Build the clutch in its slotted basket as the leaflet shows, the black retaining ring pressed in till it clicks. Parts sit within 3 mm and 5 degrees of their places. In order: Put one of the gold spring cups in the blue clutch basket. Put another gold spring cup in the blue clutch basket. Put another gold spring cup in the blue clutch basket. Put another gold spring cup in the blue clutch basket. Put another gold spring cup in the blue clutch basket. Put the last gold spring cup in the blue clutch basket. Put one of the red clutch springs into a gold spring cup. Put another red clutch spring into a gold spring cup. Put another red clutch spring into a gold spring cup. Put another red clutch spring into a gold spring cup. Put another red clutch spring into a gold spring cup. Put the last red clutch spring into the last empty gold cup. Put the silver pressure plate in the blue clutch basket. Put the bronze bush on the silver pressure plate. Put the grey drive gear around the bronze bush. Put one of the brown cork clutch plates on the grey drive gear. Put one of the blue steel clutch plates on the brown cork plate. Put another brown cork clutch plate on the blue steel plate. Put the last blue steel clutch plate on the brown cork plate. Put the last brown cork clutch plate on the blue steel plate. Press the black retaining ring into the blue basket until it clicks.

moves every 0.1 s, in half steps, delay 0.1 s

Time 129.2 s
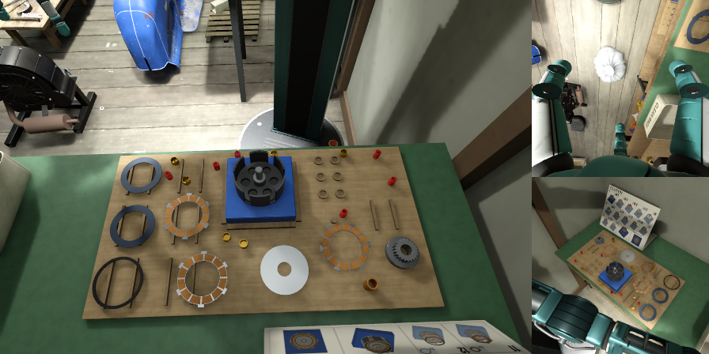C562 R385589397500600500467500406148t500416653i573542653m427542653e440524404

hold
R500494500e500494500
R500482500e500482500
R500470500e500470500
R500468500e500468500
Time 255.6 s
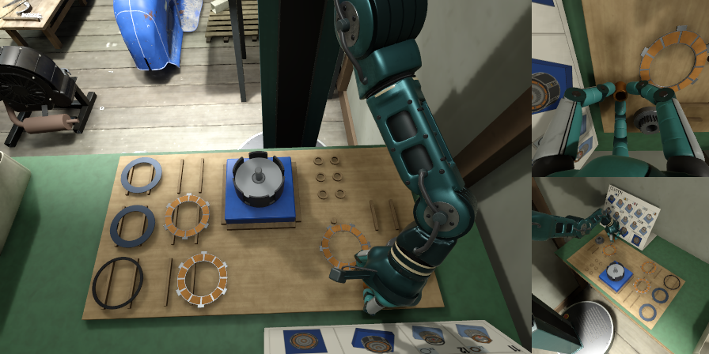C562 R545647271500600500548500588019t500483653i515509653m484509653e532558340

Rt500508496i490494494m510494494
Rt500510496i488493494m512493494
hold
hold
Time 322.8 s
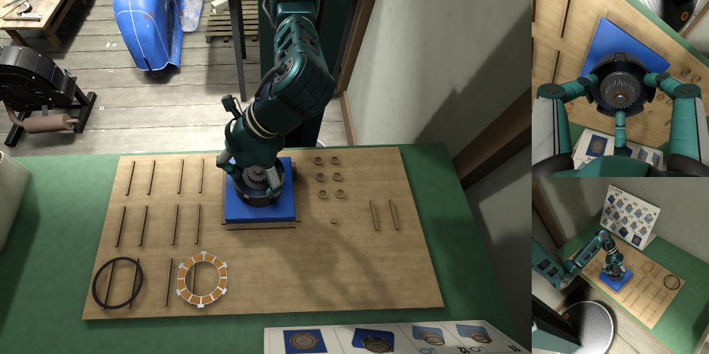C562 R491628322502600500600498502077t500455652i541524653m459524652e509581388

hold
R500500500
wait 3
Rt500515497
R500502500t500510499i484491497m516491497
R500504500t500498500i497498499m503498499
Rt500490500i507504500m493504500
Rt500487500i509505500m491505500
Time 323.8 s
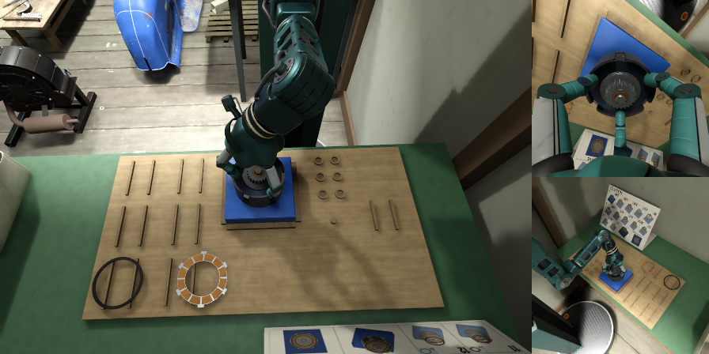C562 R491629322502600500600498502077t500455652i541524653m459524652e509581388

Rt500486500i511506500m490506500
Rt500488500i510506500m490506500
Rt500493500i507504500
R500498500t500501500i501501500m499501500
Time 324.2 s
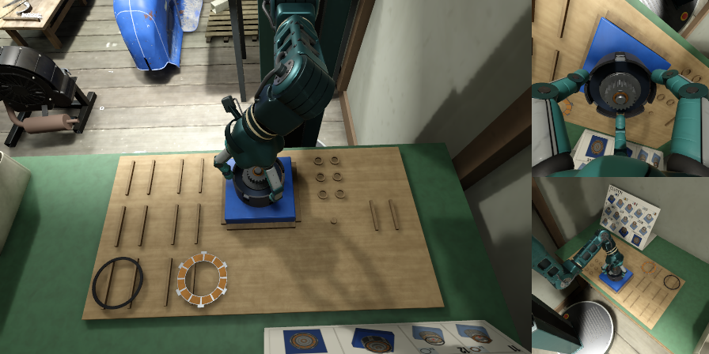C562 R491629322502600501600498502103t500440652i551530653m449530652e509581388

R497476497i498499500m502499500
R494448491500498500500t500504500i497498500m503498500
R483440467500490500500
R470452443500482500500
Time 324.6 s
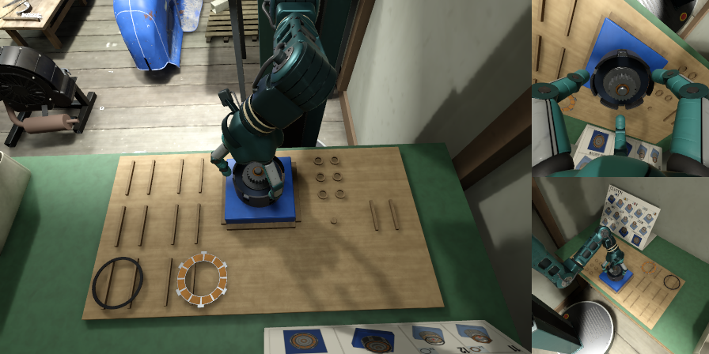C562 R491622321502600501600498503100t500442652i551529653m449529652e509581386

R457480423500476500500
R452510416500472502500
R451530414498468502500
R454536416498468500500
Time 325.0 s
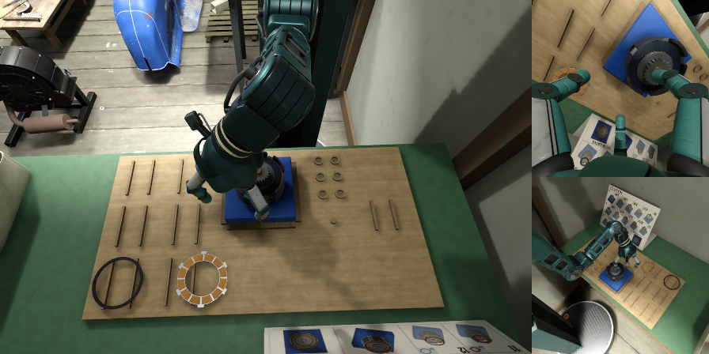C562 R482620306501600502598499521099t500442652i550529653m450529652e507579373

R453538416498468500500
R453538416498468502500
R453542416497470503500
R456546417496472501500
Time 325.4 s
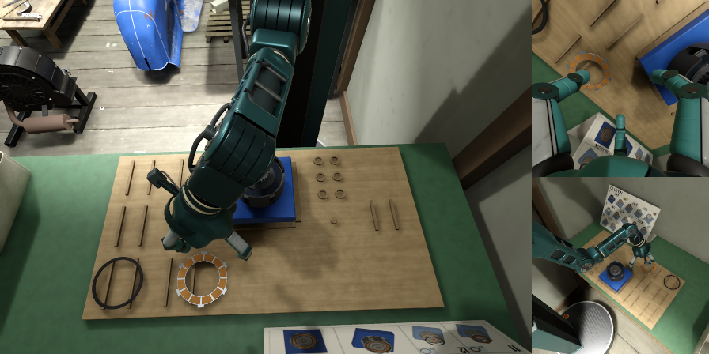C562 R471628288500600502590499543099t500442652i550529653m450529652e502574361

R463554430498480500500
R470560445498486500500
R483556469
R493544485
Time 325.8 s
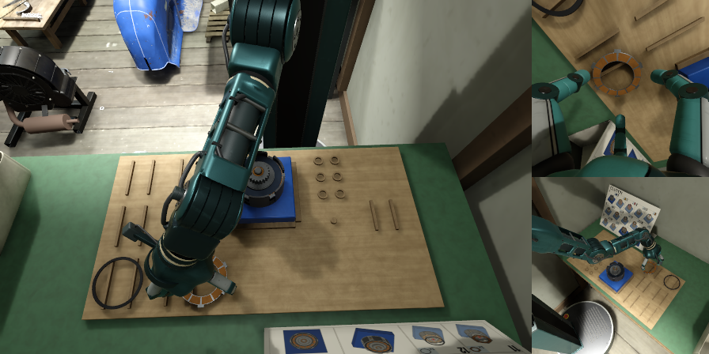C562 R464639275500600501584499555099t500442652i550529653m450529652e496566347

R499526496
R500510498
R500502500
hold
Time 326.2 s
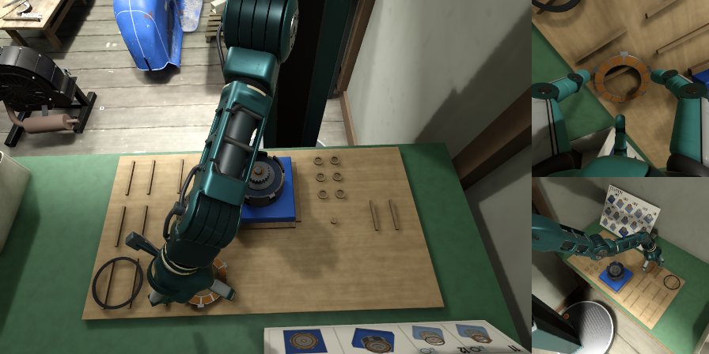C562 R463643274500600500584500555099t500442652i550529653m450529652e495562343

R500502502500500502500
R501512504500502510500
R500524508498506521500
R502528508498506519500
R501524504
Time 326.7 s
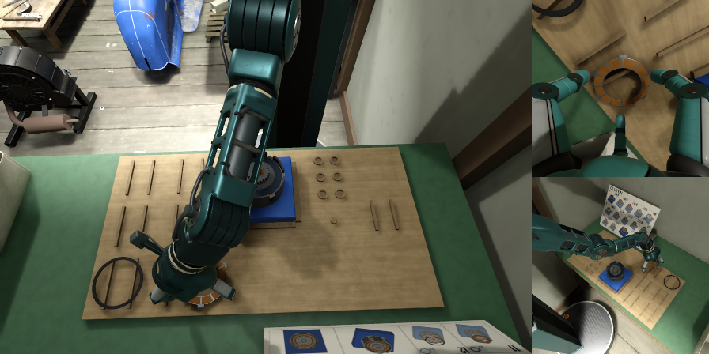C562 R463646275493600500584506553099t500442652i550529653m450529652e496562342

R500512500
hold
R500502500i497498500m503498500
Rt500504500i492495500m508495500
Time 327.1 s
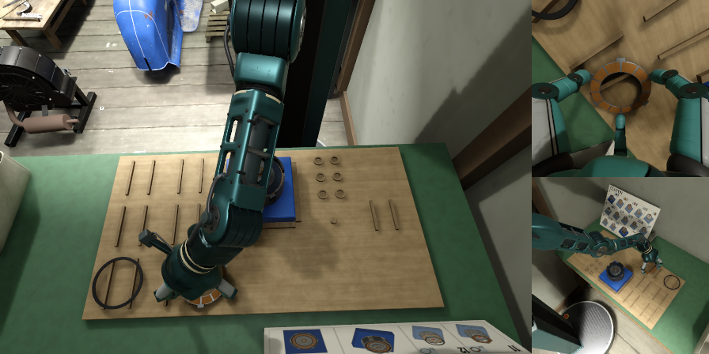C562 R463649275489599500585510552099t500442652i550529653m450529652e497561341

hold
Rt500505500i492495500m508495500
Rt500506500i492495499m508495499
Rt500506500i492495499m509495499
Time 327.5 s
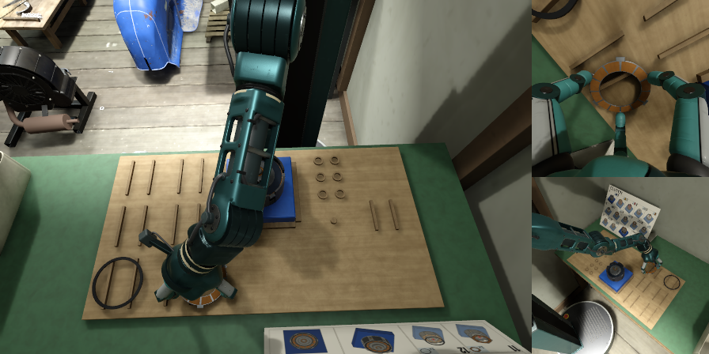C562 R463648275489599500585510552090t500445652i546526653m454527652e497561340

Rt500505500i490494499m511494499
Rt500505500i489494499m512493499
Rt500505500i488493499m513492499
R498500500t500506499i486492498m514492498
R498482502i485491498m516491498
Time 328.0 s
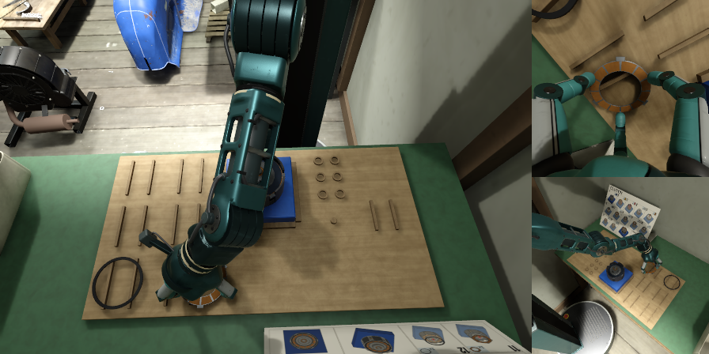C562 R463648275489599500585510552087t500450652i546526652m454526653e497561340

R498458502t500508499i484491498m517490497
R504434511500494500500i483490497m518490497
R510422520502488498500t500510499i481489497m519489497
R522420538501482496500i480489497m520488497
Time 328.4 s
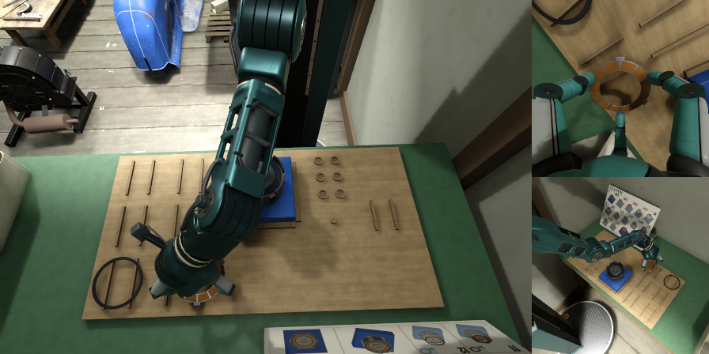C562 R463639276489599500583509554087t500450652i546526652m454526653e498566347

R532424555501476496500t500511498i479488496m521488496
R542436573503472495500
R548450584503470493500t500511499
R554462589503468493500
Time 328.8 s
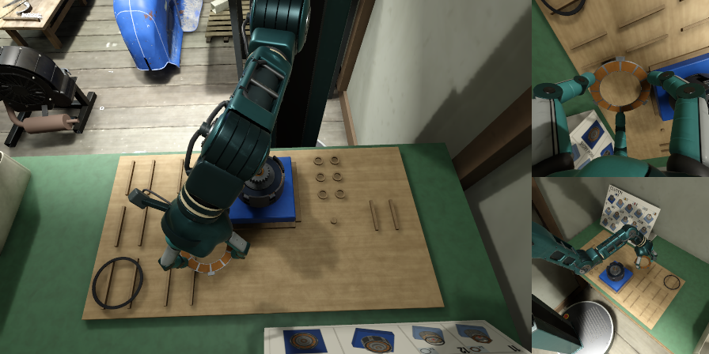C562 R471624288492600499573506568087t500450652i546526652m454526653e502575363

R554466591503470493500
R554468591505470493500
R553470593505472493500
R551486587503478493500
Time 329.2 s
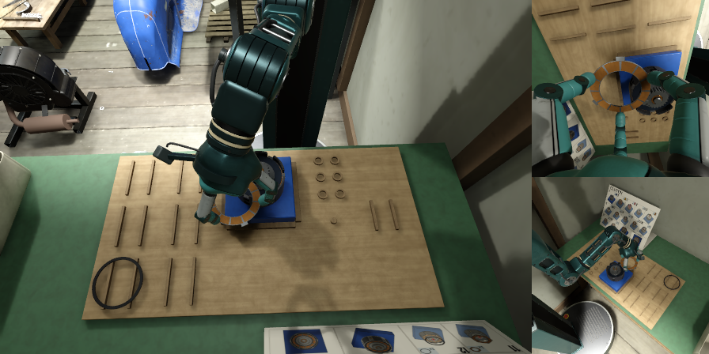C562 R482617307497600499557502582087t500450652i546526652m454526653e507580381

R546508580501484496500
R535528560502490498500
R520538535
R509534512
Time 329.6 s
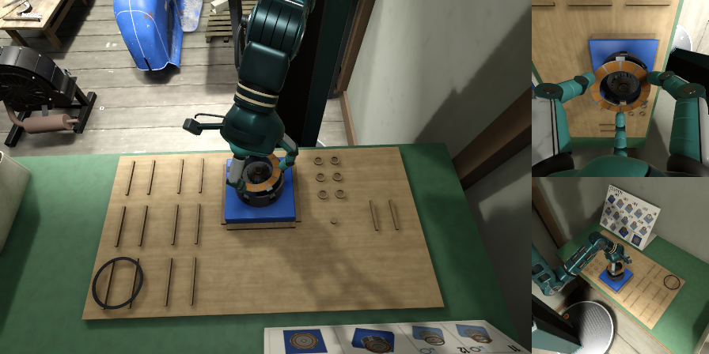C562 R491619322499600500548501588087t500450652i546526652m454526653e510581398

hold
R500504498
hold
hold
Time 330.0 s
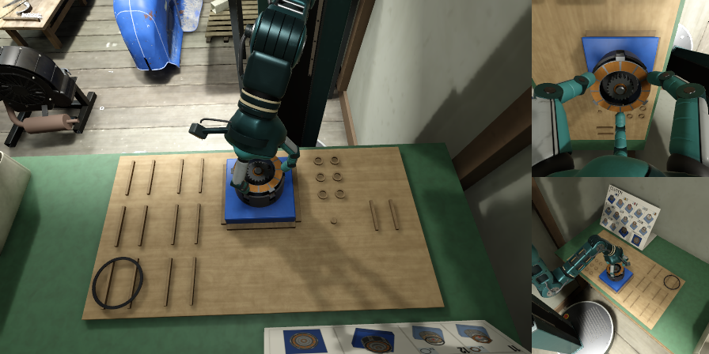C562 R491623322499600500548500588087t500450652i546526652m454526653e511581401

R500502500
R500508500
R500510500500500498500
R500512500
